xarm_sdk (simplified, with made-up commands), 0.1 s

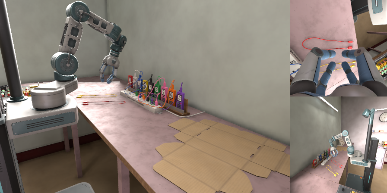R 420 205 157, -33 12 -93, -38 89 25, 32, tips 0 -25 158, 26 0 157, 0 26 158, -26 0 157. Base. Camera -42 -921 416, 54 79 -30, 83 -56 1
arm.set_servo_cartesian([420.0, 204.9, 157.1, 164.9, -14.5, -152.8])
arm.set_gripper_position(170)
arm.move_thumb(0.0, -25.2, 157.7)
arm.move_index(25.6, 0.0, 157.4)
arm.move_middle(0.0, 25.8, 157.6)
arm.move_ring(-25.7, 0.0, 157.2)
base.move(0.0, 0.0, 0.0)

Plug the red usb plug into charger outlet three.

arm.set_servo_cartesian([386.0, 239.0, 128.1, 162.7, -16.7, -152.1])
arm.set_gripper_position(173)
arm.move_thumb(0.0, -25.4, 157.8)
arm.move_index(25.9, 0.0, 157.5)
arm.move_middle(0.0, 25.6, 157.5)
arm.move_ring(-25.6, 0.0, 157.3)
